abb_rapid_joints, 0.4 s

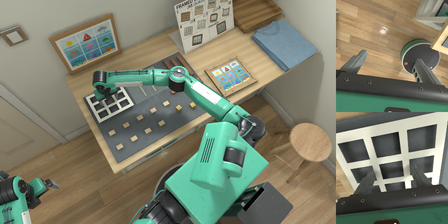R joints 85 -1 -86 51 83 -90 62, 715 59 41, 0 0 -100, -18 -98 0, 77. L joints 6 103 12 109 109 -102 22, 423 523 266, 0 0 -100, 0 -100 0, 110. Torso joints 552. Base. Camera 75 247 1188, 29 -30 -91, -67 -74 3
T_ROB_R: MoveAbsJ [84.6,-1.1,-86.2,51.2,83.1,-89.6,62.3], vmax, fine, tool0;
T_ROB_R: g_MoveTo 77.5;
T_ROB_L: MoveAbsJ [6.5,103.3,12.0,109.4,109.0,-102.5,22.1], vmax, fine, tool0;
T_ROB_L: g_MoveTo 110.0;
Set_torso [552.4];
Set_base [0.0,0.0,0.0];

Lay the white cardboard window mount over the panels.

T_ROB_R: MoveAbsJ [86.7,12.0,-85.6,70.0,85.6,-92.2,67.9], vmax, fine, tool0;
T_ROB_R: g_MoveTo 74.6;
T_ROB_L: MoveAbsJ [6.4,103.6,12.2,109.2,109.3,-102.5,22.1], vmax, fine, tool0;
Set_torso [550.5];
